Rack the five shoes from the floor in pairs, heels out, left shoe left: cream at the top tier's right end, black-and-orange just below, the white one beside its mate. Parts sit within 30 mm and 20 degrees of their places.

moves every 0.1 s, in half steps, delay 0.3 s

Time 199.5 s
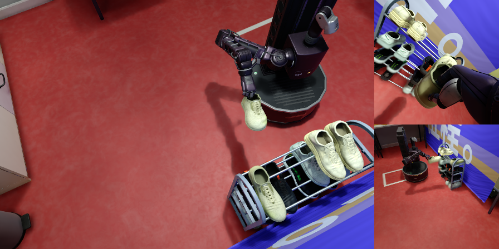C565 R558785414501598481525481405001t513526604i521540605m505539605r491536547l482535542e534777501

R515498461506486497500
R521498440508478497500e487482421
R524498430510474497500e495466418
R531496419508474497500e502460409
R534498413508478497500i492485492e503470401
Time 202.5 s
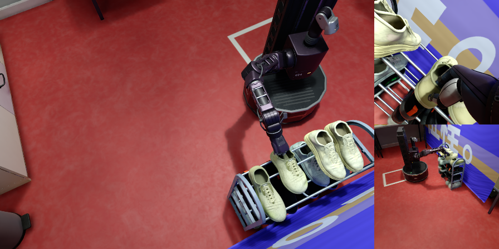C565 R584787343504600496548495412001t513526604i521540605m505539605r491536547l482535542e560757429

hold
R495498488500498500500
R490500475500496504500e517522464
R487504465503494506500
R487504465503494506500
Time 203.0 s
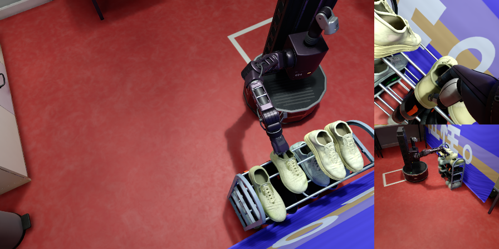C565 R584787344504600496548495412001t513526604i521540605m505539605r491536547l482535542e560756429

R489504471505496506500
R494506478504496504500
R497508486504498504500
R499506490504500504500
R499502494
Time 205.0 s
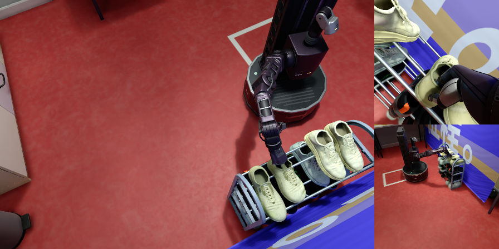C565 R581792334498600503552504414001t513526604i521540605m505539605r491536546l482535542e572764415

hold
R502498502500500500500t507532484i495488494m497481485
Rt503513496i498495498m499492495
Rt500499500i500501500m500501500
R500498500t500497500i501503501m501503500
R500498500t500496500i501505501m501505500
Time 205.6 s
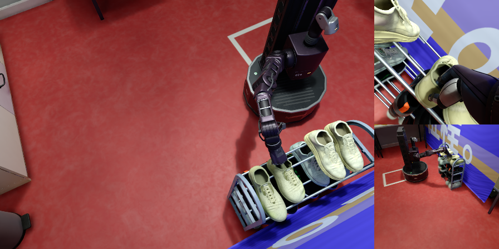C565 R581791334498600504552504414001t513526604i520540605m505539605r491536546l482535542e573764415

R500498500500498500500t500488500i501521500m501517500r500500501l500499501
Rt500482499i499524498m500519499r500498505l501498504
Rt500489500i498523497m500518500r500499504l501497504
Rt500499500i498509499r500499507l501499505
Rt500506501i499500501r500500506l500500503
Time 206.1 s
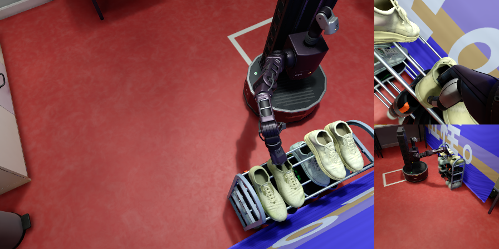C565 R581791334498600504552504415014t512520604i522548606m505546605r491536547l482535542e573764415

Ri500496501r500500506l500500502
Rt500503500r500500505l500500501
Rr500501505l500500501
Rl500500501
Rl500500501
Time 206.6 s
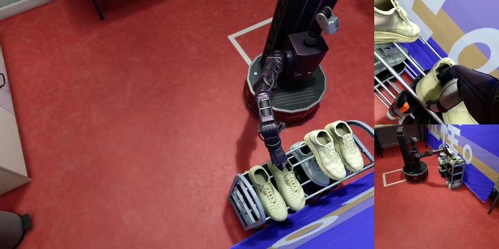C565 R580791334498600504552504415038t512514605i520565605m505564605r491533555l482533548e574765414

R502500502
hold
R502498502
R502496502
R502482500496500498500r500501500
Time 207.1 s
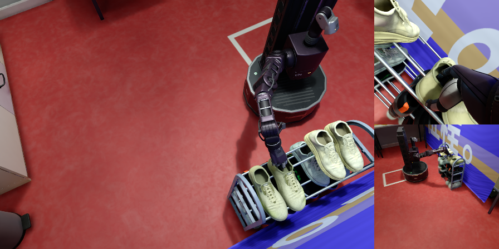C565 R581791334498600504552504415037t513515604i520564605m505564605r492534559l482533550e574764414

R502466500490500495500r500500499
R502454498483500491500r500500497
R500448500479500492500r500499497
R495452510479500492500r500500498
R488456527481500492500r500500499
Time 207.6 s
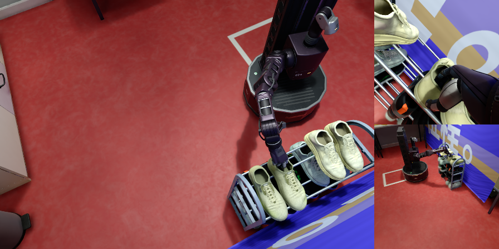C565 R581788334499600501552501415037t513515604i520564605m505564605r492535559l482533550e574764415

R477466552481500492500r500500499
R469474575481500492500
R464482588483500491500
R464486592485500491500
R462486594487500493500
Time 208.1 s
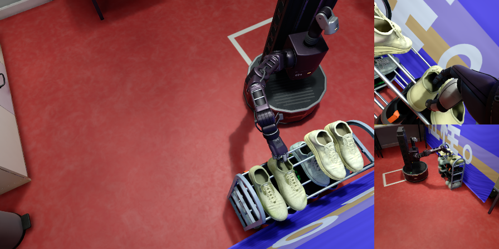C565 R579778337506599486552484416037t513515604i520564605m505564605r492534556l482533550e562759425

R461486598491500495500
R460486594496498498500
R462488590
R468490573
R477492552
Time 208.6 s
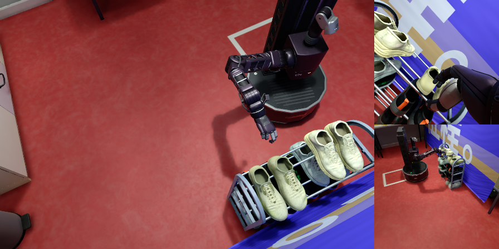C565 R570774358512595473550470418037t513515604i520564605m505564605r492534556l482533550e541765448

R487494529
R493496517
hold
hold
hold
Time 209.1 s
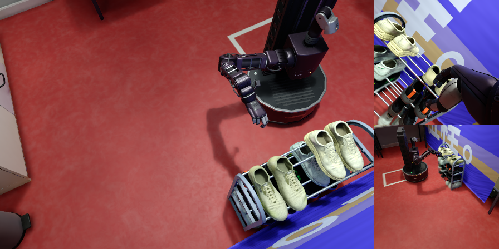C565 R563772373513595472550470419037t513515604i520564605m505564605r492534556l482533550e534774457

hold
hold
R502500500
R502500498
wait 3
R516518505496500496500
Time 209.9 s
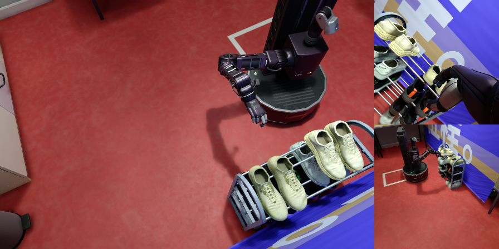C565 R562772374512595473550470419037t513515604i520564605m505564605r492534556l482533550e534775457

R533540511491500495500
R552564517487498491500
R566578520485498487500
R576588523483496485500
R581594525481496486500
R581594525479496486500
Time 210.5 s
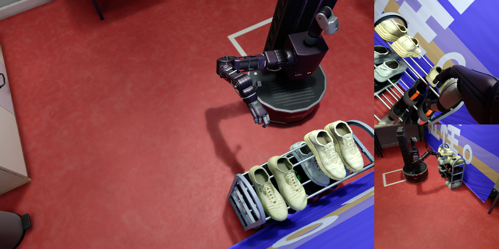C565 R567778376515594469549465420037t513515604i520564605m505564605r492534556l482533550e531783458

R581596525481496486500
R581596525481496486500
R581596525481496486500
R579596525481496486500
R579596525481496486500
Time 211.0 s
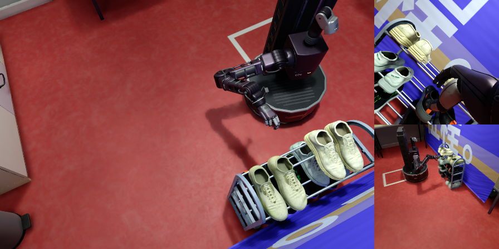C565 R586799381526585455546448428037t513515604i520564605m505564605r492534556l482533550e531814460

R578594523481496486500
R576590519481496486500
R565580510485498487500
R552568497487498491500
R538558480491500493500
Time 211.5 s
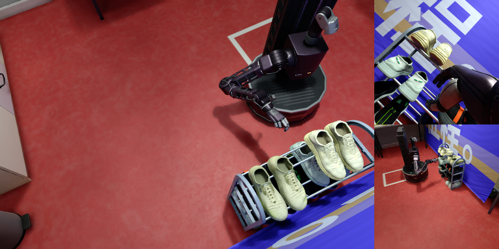C565 R604821386537573443541432439037t513515604i520564605m505564605r492534556l482533550e541842467

R528550471491500495500
R521540468494500497500
R514530473496498498500
R508520481498500498500
R505510490
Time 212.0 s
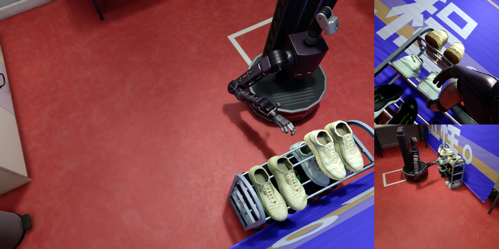C565 R616837384544563436536423448037t513515604i520564605m505564605r492534556l482533550e555858473

R504504496
hold
hold
hold
R500500498
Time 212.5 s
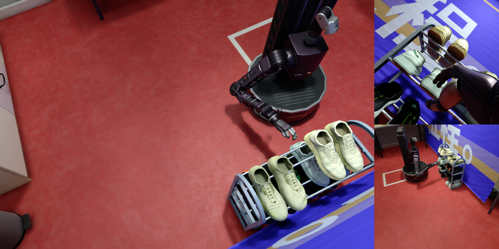C565 R619842380545561435534421449037t513515604i520564605m505564605r492534556l482533550e558860471

R503500494
R505500490
R507500487
R505500488
R505500488
R505500488
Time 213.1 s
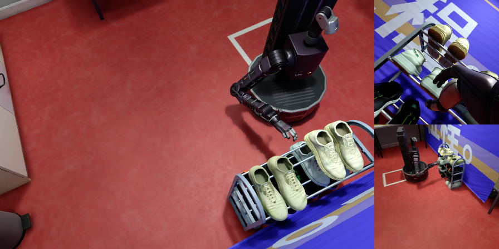C565 R619842379544561435535421449037t513515604i520564605m505564605r492534556l482533550e558860470

R505498488
R505500488
R505500488
R507500487
R507502487
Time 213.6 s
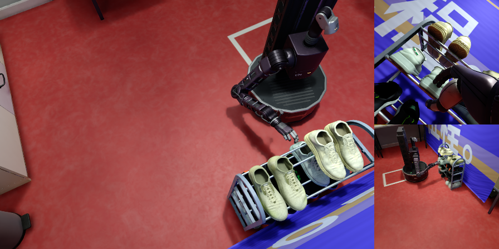C565 R620842376544561435535421449036t513515604i520564605m505564605r492534556l482533550e559860467

R507502485
R505502486m500502501
R505502486
R507502487
R507500487i500500501m500502501
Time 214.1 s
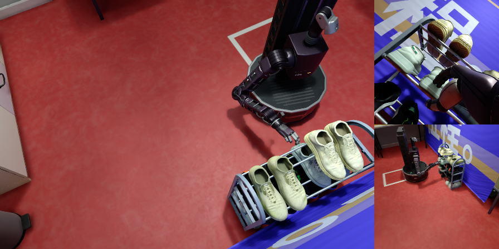C565 R621842373545561435534421449036t513515604i520564605m505563605r492534556l482533550e561861464

Rm500503501
hold
hold
Rm500502501
Ri500500499
